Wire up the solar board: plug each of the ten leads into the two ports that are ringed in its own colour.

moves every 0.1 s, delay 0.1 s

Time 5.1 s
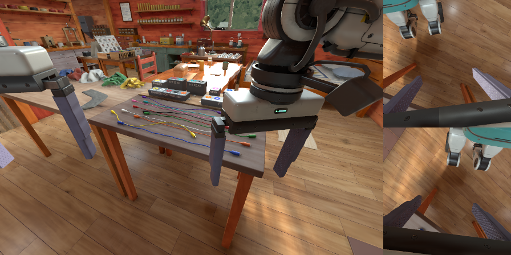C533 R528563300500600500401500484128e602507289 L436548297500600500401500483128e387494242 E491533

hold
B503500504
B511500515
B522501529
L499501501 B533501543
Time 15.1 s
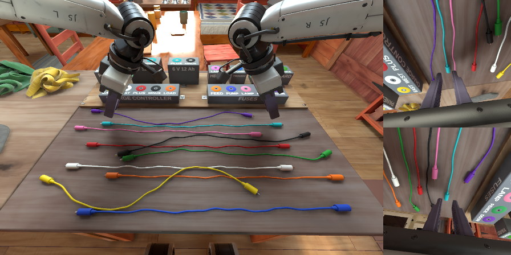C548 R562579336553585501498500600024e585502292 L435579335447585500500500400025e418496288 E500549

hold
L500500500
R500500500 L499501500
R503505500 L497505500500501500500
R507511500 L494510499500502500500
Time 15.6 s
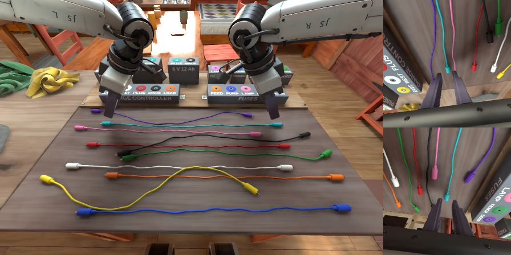C548 R562579336553585501499500600024e585502292 L435579335447585501499500400025e418496288 E500549

R511518500 L489517499500503500500
R514523499e509507499 L485522500500503500500e483517503
R513522499e508506499 L486521500e484519504
R511517500 L489517500500501500500
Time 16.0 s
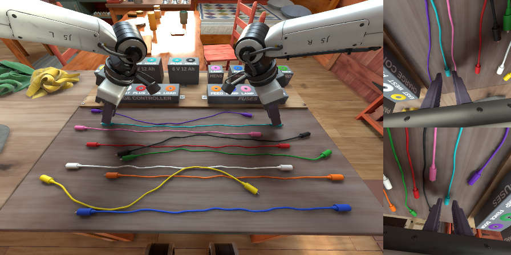C548 R568588335553585501499500600024e588505293 L430587335447585503495500400025e413500288 E500549

R508512500 L494511501
R505508500 L496507500
L497503500
R500501500 L499501500
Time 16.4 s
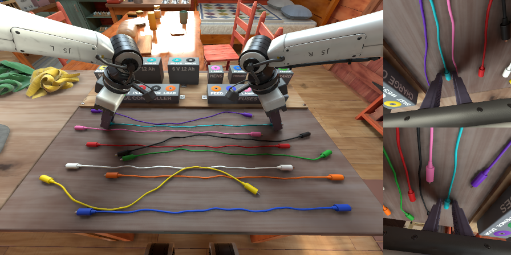C548 R570592336553585501499500600024e590507293 L427592335447585503494500400025e410504289 E500549

hold
R500501500500500500475 L500500500500500500475
hold
hold
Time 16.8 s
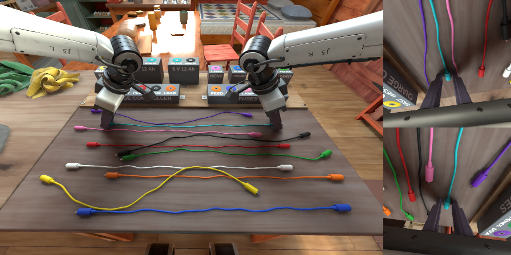C548 R570592336553585501499500600024e590507293 L427592335447585503494500400020e410504289 E500549

hold
hold
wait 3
R500497500 L501497501
R499491500500500501500 L501492500
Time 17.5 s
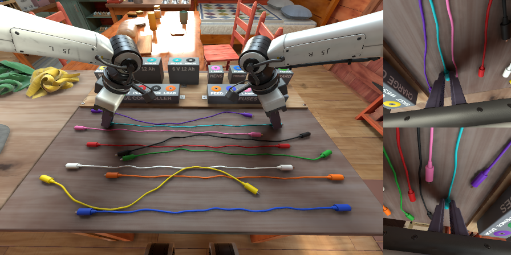C548 R570592336553585501498500600012e590507293 L427592335447585503495500400013e410503289 E500549

R498480500501501502500 L502484500500499499500
R497471500502502503500 L503478500501498497500
R495461500504504506500 L504470499503496493500
R493454501506506510500 L504464499506494490500
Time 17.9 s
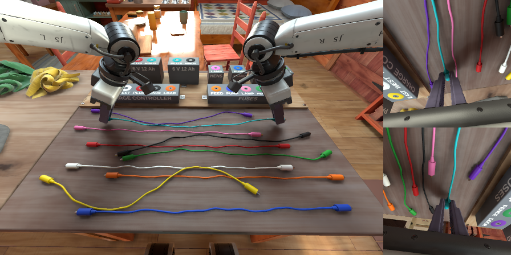C548 R569582335549587502501498600012e593502289 L428584335450587503497502400013e407499285 E500549

R492450501507507513500 L504461500507492487500
R490450503508508514500e513482480 L505460501507491485500
R486452508508509514500e507483484 L505460503508491485500
R481455512508509514500 L506461504508491485500
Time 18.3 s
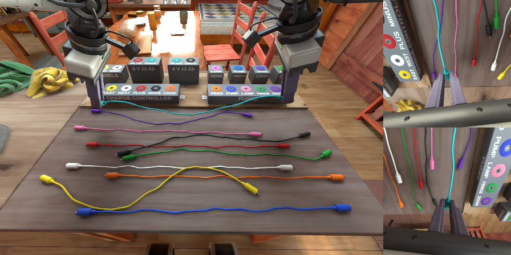C548 R566563336534594506511489599012e599496282 L430568335466594508508511401013e400496278 E500549

R474464519508509514500 L507462508507491485500
R467474525509508514500 L509464513507491485500e493494488
R462484530509508514500 L511470521508491485500
R460490532509508515500 L512477528508491486500
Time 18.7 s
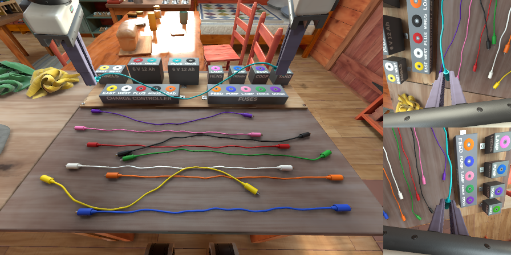C548 R554547344514598515528482594012e596492281 L433552338486598516526519405013e394493270 E500549

R460495533509508515500 L513486534508491485500
R460497533509509515500 L514492537509491485500
R460497533510509515500 L514495538509491485500
R460498533510508515500e487504508 L514497538509491485500
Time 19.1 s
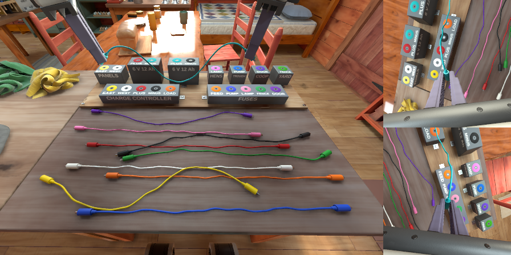C548 R536544358495596526545479587012e589494286 L439544353505596527543522413013e395495272 E500549

R460498533510508515500 L514498538509491485500
R460498533509508515500 L514497538509491485500e502508508
R460497533509508515500 L514497538508492485500e503508508
R460497533509509515500 L514498538508492485500
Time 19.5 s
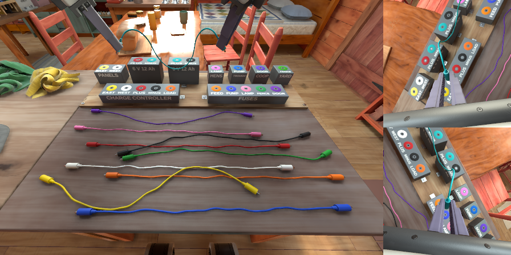C548 R519542372478589540560480577012e583496290 L445543370522589541560521423013e396499277 E500549

R460498533510509515500 L514498538509491485500
R460499533510508515500 L514499538509491485500
R460502533510508514500 L514504537509491485500
R461506534509509514500 L513510536509491485500
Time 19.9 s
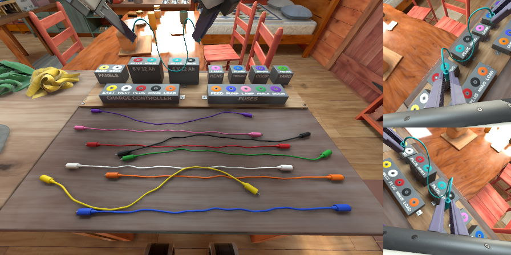C548 R498541388464574557575487565012e571502296 L451542389535574557575514435013e398506283 E500549

R466516531509509515500 L511520529509491485500
R473525527510508514500 L509528521508491485500
R483530519508506511500 L507529513507493488500
R491529511505504508500 L505524508505495492500
